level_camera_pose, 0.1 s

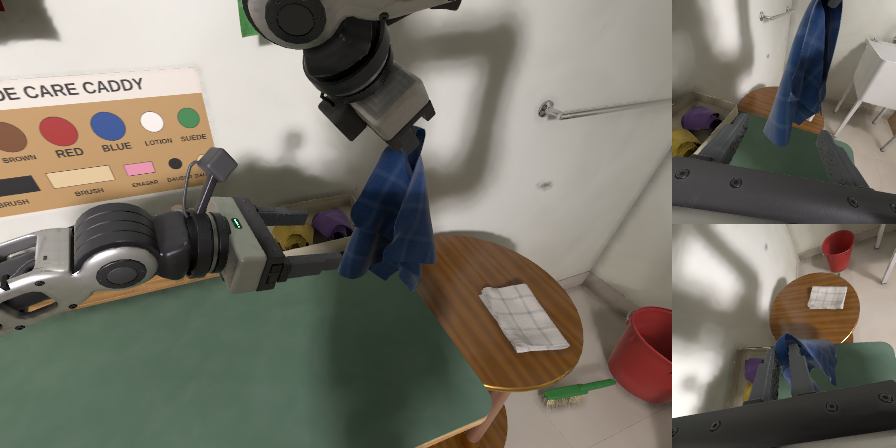R 75 144 357, 48 70 53, 53 26 -81, 13. L -29 265 322, 78 37 50, 51 9 -86, 80. Base. Head -10 37. Camera 1264, 0 60 80, 100 0 0
R519536339548570553553526419013 L493566330578537550551509414080 B500500500 E500500

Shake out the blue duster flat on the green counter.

R519536339548570553553526419010
